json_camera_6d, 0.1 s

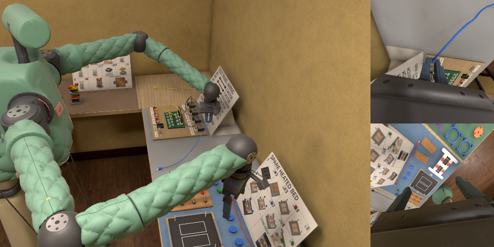R 153 246 1084, -2 82 57, -49 49 -72, 110. L 128 -20 1923, -3 70 72, -99 5 -9, 11. Base. Camera 1246, 2 -83 -56
{"right": {"position": [0.153, 0.246, 1.084], "rotation": [0.872, 0.288, -0.395, -0.489, 0.487, -0.724], "gripper": 0.110}, "left": {"position": [0.128, -0.020, 1.923], "rotation": [0.096, 0.717, -0.691, -0.995, 0.050, -0.087], "gripper": 0.011}, "base": [0.000, 0.000, 0.000]}

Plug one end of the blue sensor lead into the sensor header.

{"right": {"position": [0.153, 0.247, 1.084], "rotation": [0.872, 0.288, -0.395, -0.489, 0.486, -0.725], "gripper": 0.110}, "left": {"position": [0.097, -0.039, 1.948], "rotation": [0.370, 0.578, -0.727, -0.928, 0.200, -0.313], "gripper": 0.000}, "base": [0.000, 0.000, 0.000]}
